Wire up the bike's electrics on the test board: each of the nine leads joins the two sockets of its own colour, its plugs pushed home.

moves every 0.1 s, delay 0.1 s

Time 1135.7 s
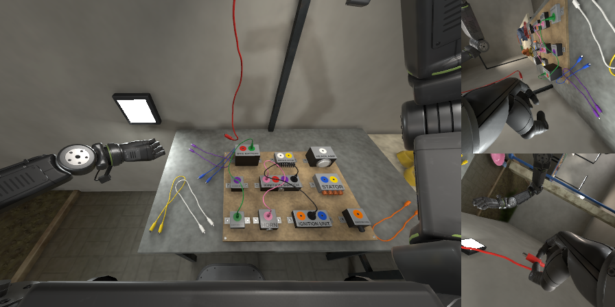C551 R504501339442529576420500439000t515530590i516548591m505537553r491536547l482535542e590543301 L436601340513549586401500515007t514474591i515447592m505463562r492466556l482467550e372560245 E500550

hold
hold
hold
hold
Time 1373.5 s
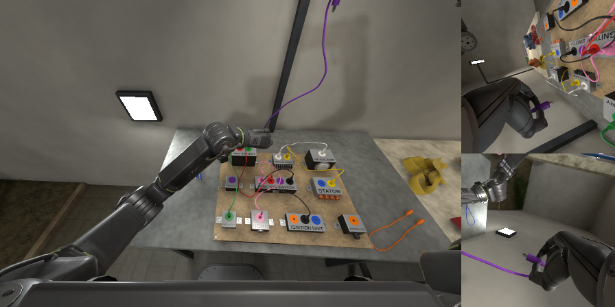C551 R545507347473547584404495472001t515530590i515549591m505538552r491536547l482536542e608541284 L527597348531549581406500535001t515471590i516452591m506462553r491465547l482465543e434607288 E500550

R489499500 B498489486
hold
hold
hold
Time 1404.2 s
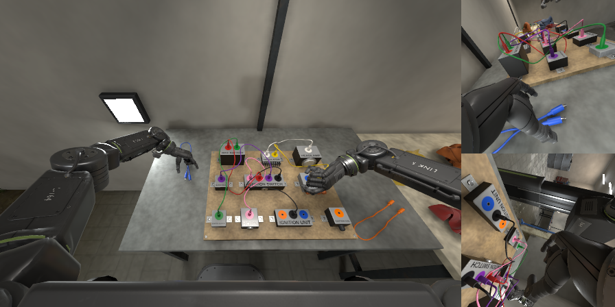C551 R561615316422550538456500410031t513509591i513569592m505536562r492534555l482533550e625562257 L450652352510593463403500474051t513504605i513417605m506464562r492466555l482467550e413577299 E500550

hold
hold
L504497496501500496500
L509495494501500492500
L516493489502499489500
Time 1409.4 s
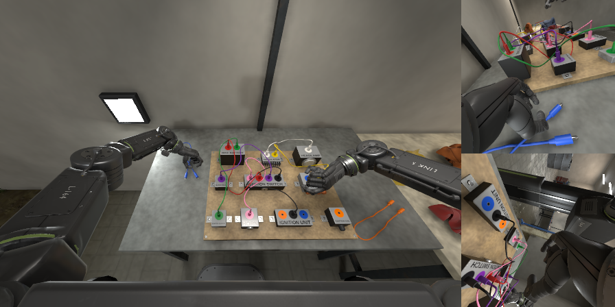C551 R561615316422550538456500410031t513509591i513569592m505536562r492534555l482533550e625562257 L458652353512591461404500472007t514474590i515447591m506463562r492466555l482467550e420579302 E500550

L499504490495488498500
L499505489494486497500
L499506490494486497500
L500507490494486497500
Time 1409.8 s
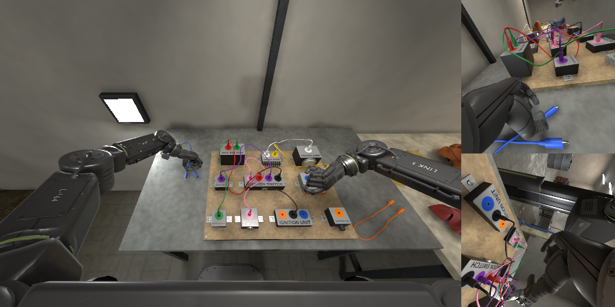C551 R561615316422550538456500410031t513509591i513569592m505536562r492534555l482533550e625562257 L458654350520588457409500458007t514474590i515447591m506463562r492466555l482467550e414579299 E500550

L500508490494486497500
L500508491495486497500
L500510492
L500511494498495499500
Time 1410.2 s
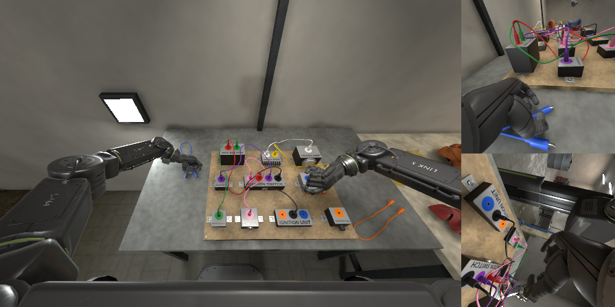C551 R561615316422550538456500410031t513509591i513569592m505536562r492534555l482533550e625562257 L459657348529585456416500445007t514474590i515447591m506463562r492466555l482467550e409581296 E500550

L500511496
L500510498
hold
hold
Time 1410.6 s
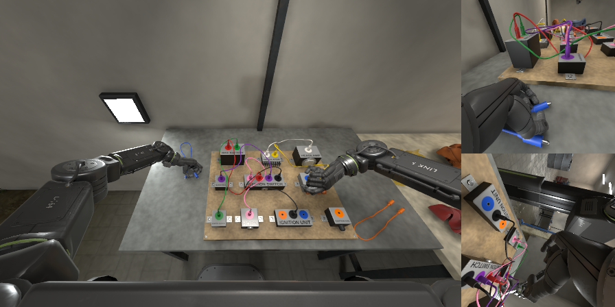C551 R561615316422550538456500410031t513509591i513569592m505536562r492534555l482533550e625562257 L459660347530584455417500444007t514474590i515447591m506463562r492466555l482467550e411583295 E500550

hold
hold
Lm499500500
hold
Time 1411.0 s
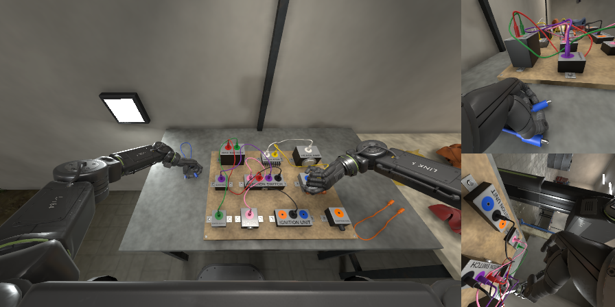C551 R561615316422550538456500410031t513509591i513569592m505536562r492534555l482533550e625562257 L459660347530584455417500444006t514474590i515447591m505464562r492466555l482467550e411584295 E500550

L499500500
Lm500500501
hold
hold
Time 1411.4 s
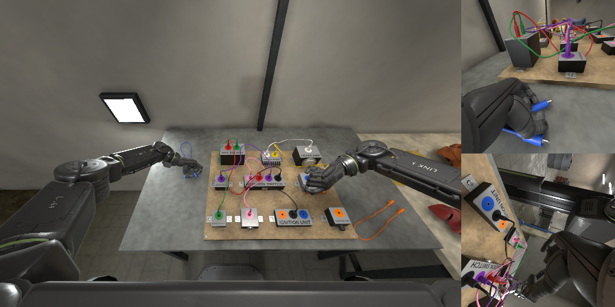C551 R561615316422550538456500410031t513509591i513569592m505536562r492534555l482533550e625562257 L459660347530585456417500444006t515474590i515447591m505464563r492466555l482467550e411584296 E500550

hold
Lt500498500i500502500
Lt500496500i500505500
hold
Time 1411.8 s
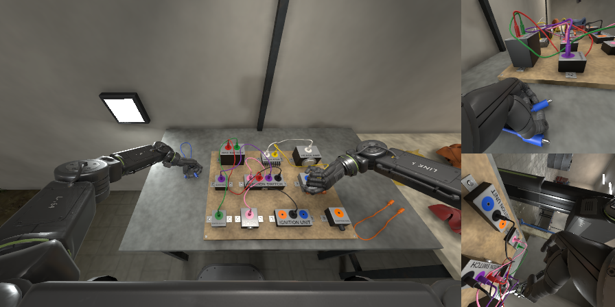C551 R561615316422550538456500410031t513509591i513569592m505536562r492534555l482533550e625562257 L459660347530585456417500444004t515473590i515448591m505464563r492466555l482467550e411584296 E500550

Lt500497500i501505500
Lt500499499i500503499
L499500498t501492496i502509495m500500498r500500498l500500498
Lt502486492i503514491m500500497
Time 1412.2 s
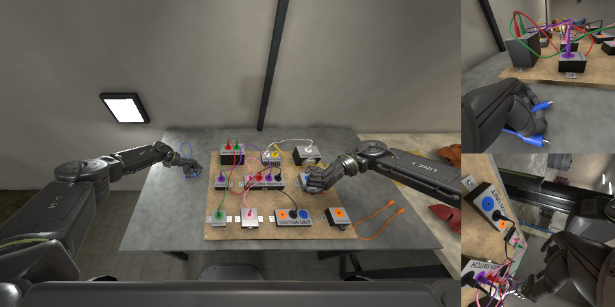C551 R561615316422550538456500410031t513509591i513569592m505536562r492534555l482533550e625562257 L459660347530585456417500444001t515471590i515451591m505464562r492466555l482467550e411584296 E500550

Lr500500497l501500498
Lt501491496i502509496m500500497l501499498
Lt500494497i501506497m500500497r500500498
Li501507497r500500498l500500498
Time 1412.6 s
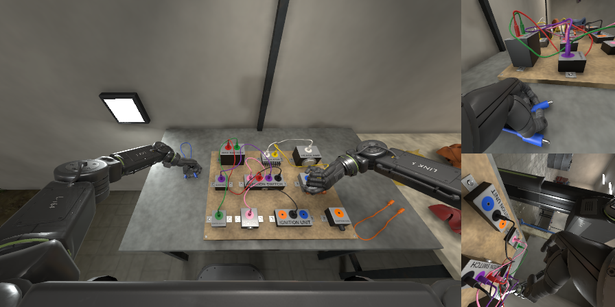C551 R561615316422550538456500410031t513509591i513569592m505536562r492534555l482533550e625562257 L459661347530585455417500444000t515471590i517452591m505464558r492466552l483466547e411584295 E500550

Lt501493497m500500497r500500498l500500498
Lr500500498
L500496499
L500492499m500500498r500500498l500500498
